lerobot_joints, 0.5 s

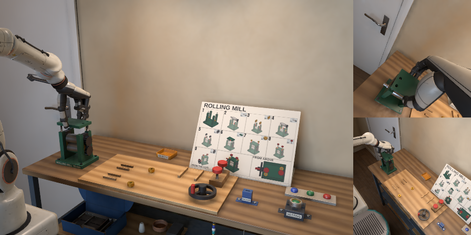R joints -20 -6 118 -30 40 21, 567 159 193, 0 0 -100, 100 2 0, 73, tips 21 20 177, 33 115 178, 9 115 178, -15 61 79, -31 59 72. Torso joints 501. Base. Camera -478 -842 609, 87 42 -28, 43 -90 0
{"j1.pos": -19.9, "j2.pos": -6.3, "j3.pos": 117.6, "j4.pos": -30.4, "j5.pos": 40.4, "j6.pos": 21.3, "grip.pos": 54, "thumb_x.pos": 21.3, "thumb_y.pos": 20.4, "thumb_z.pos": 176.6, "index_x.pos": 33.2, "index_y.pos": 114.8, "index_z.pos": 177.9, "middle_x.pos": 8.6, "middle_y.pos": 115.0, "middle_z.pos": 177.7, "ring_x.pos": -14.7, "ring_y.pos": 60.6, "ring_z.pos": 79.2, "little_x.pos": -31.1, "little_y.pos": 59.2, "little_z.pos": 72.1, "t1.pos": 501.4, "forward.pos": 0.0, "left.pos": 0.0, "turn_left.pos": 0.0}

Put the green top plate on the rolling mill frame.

{"j1.pos": -20.4, "j2.pos": -5.8, "j3.pos": 117.5, "j4.pos": -32.1, "j5.pos": 41.0, "j6.pos": 22.2, "grip.pos": 43, "thumb_x.pos": 24.5, "thumb_y.pos": 66.2, "thumb_z.pos": 165.4, "index_x.pos": 31.4, "index_y.pos": 89.5, "index_z.pos": 174.0, "middle_x.pos": 7.9, "middle_y.pos": 91.7, "middle_z.pos": 172.2, "ring_x.pos": -14.3, "ring_y.pos": 60.5, "ring_z.pos": 79.4, "little_x.pos": -30.4, "little_y.pos": 59.1, "little_z.pos": 72.1, "t1.pos": 501.7, "forward.pos": 0.0, "left.pos": -0.1, "turn_left.pos": 0.0}
